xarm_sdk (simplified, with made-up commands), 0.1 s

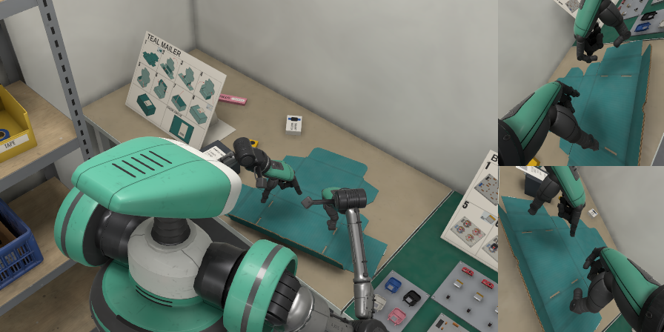R 487 -204 126, 1 1 -100, 86 51 1, 27, tips 16 18 106, 16 76 107, 6 44 74, -10 40 66, -21 39 60. L 513 -54 121, 4 -2 -100, -66 75 -4, 68, tips 16 10 124, 16 -102 125, 6 -43 75, -10 -40 67, -22 -39 59. Base. Camera -482 -426 1269, 64 31 -70, 44 -90 0
right.set_servo_cartesian([486.6, -204.1, 126.2, 179.3, -0.2, 120.9])
right.set_gripper_position(237)
right.move_thumb(16.0, 18.0, 106.3)
right.move_index(16.2, 75.9, 107.5)
right.move_middle(6.1, 43.6, 74.4)
right.move_ring(-9.7, 40.3, 66.3)
right.move_little(-21.2, 39.0, 59.8)
left.set_servo_cartesian([512.7, -53.6, 120.7, -177.5, 0.7, -138.8])
left.set_gripper_position(600)
left.move_thumb(15.7, 10.3, 123.5)
left.move_index(15.6, -101.5, 125.1)
left.move_middle(6.1, -43.4, 74.6)
left.move_ring(-9.7, -40.0, 66.6)
left.move_little(-21.6, -39.1, 59.3)
base.move(0.0, 0.0, 0.0)

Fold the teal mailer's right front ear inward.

right.set_servo_cartesian([442.2, -222.2, 109.2, 177.4, -0.4, 125.3])
right.set_gripper_position(239)
right.move_thumb(15.8, 17.6, 106.8)
right.move_index(15.8, 75.9, 106.9)
right.move_middle(6.1, 43.2, 74.3)
right.move_ring(-9.7, 40.9, 66.3)
right.move_little(-20.5, 39.0, 59.9)
left.set_servo_cartesian([549.6, -71.4, 126.4, -178.9, 0.7, -145.9])
left.set_gripper_position(601)
left.move_thumb(15.2, 9.9, 123.4)
left.move_index(15.6, -103.7, 124.3)
left.move_middle(6.2, -43.5, 73.9)
left.move_ring(-9.8, -39.9, 65.9)
left.move_little(-21.3, -39.1, 59.8)
base.move(-0.1, 0.0, 0.0)
